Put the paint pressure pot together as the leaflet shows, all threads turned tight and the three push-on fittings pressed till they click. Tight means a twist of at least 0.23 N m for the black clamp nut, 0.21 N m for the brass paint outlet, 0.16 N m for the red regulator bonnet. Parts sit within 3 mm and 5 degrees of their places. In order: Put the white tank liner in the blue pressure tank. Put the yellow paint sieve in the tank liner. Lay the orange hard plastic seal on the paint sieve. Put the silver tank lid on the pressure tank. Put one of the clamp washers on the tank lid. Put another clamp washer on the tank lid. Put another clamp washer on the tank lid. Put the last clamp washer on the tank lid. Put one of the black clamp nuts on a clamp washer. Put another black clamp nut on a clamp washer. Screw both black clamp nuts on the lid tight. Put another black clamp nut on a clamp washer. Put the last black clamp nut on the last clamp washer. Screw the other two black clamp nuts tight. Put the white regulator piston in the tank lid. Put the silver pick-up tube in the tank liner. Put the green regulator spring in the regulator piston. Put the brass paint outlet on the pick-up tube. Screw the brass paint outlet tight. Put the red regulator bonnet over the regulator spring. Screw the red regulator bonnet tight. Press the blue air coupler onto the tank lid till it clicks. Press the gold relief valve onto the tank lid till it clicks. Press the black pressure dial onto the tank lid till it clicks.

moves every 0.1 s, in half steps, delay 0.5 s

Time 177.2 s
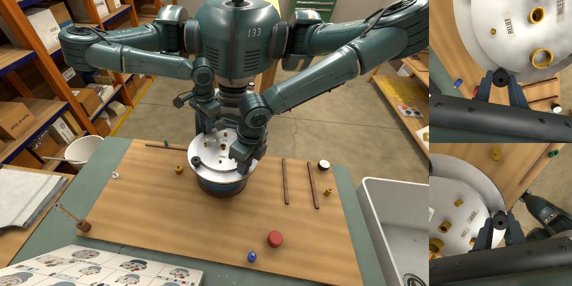C548 R488626382500600500435499576028e415552377 L518625339500600500565500576029e584535353

R500500500499396498500e498502501 L501500502500608500500
R500500500499396498500 L502502503500608500500
R500500500500398500500 L502502503500608500500
R500500500500396500500 L502502503500610500500e503510498
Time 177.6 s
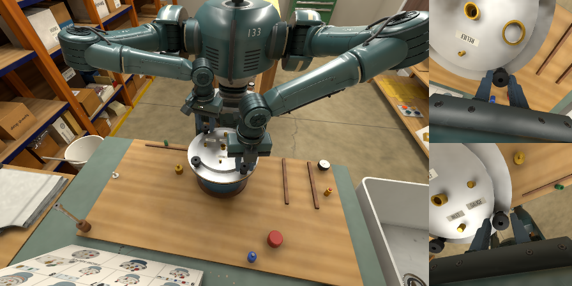C548 R488626382500600501403499524036e415552377 L518625339500600500600500493028e586540352

R501500502500398500500 L503502500500608500500
R501500502500396500500e497498500 L503502500500610500500
R502500499500396500500 L503502500500606500500
R500500500500396500500 L503502500500608500500
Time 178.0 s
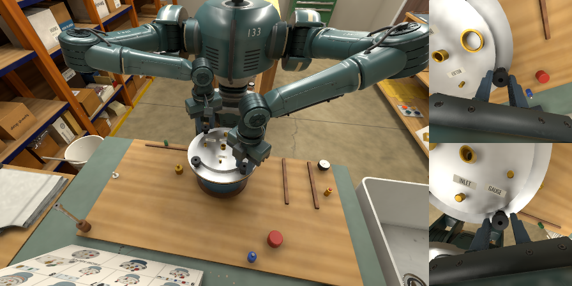C548 R488626383500600501415500448036e415553377 L518625339500600500562500422028e588544350

R500500500500398500500 L503502500500608500500
R500500500502398499500e498498501 L503502500500608500500e502506499
R502500499502410499488 L502502499500608500500
R500500500500484500500 L502502499500608500500
